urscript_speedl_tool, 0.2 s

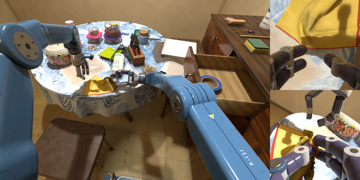R -119 481 527, -98 11 18, 9 -55 83, 0, tips 0 -6 147, 12 5 148, -12 6 148. L -289 484 551, 0 100 0, -2 0 -100, 23, tips 0 21 145, 12 -19 147, -12 -20 147. Head 9 47. Camera 1320, 0 74 67, 100 0 0

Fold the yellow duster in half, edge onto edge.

speedl(in_tool([0.000, 0.000, 0.000, 0.00, 0.00, 0.00]), a=5) # right
rq_move(255) # right
set_thumb([0.000, 0.000, 0.000]) # right
set_index([0.000, 0.000, 0.000]) # right
set_middle([0.000, 0.000, 0.000]) # right
speedl(in_tool([0.000, 0.000, 0.000, 0.00, 0.00, 0.00]), a=5) # left
rq_move(208) # left
set_thumb([0.000, 0.000, 0.000]) # left
set_index([0.000, 0.000, 0.000]) # left
set_middle([0.000, 0.000, 0.000]) # left
set_head([0.00, 0.00])
